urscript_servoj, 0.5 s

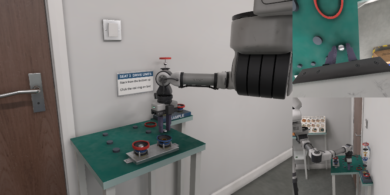R joints 81 79 -93 108 -101 91 -141, 664 -214 17, 0 0 -100, -22 -98 0, 30. Torso joints 631. Base. Camera 121 467 354, 67 -70 -22, -73 -69 -2
servoj([1.4217, 1.3832, -1.6181, 1.8828, -1.7626, 1.5855, -2.4584])
rq_move(185)
set_torso([0.631])
set_base([0.000, 0.000, 0.0000])

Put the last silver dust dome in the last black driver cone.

servoj([1.4260, 1.3825, -1.6190, 1.8902, -1.7696, 1.5803, -2.4555])
rq_move(213)
set_base([0.000, 0.000, 0.0001])
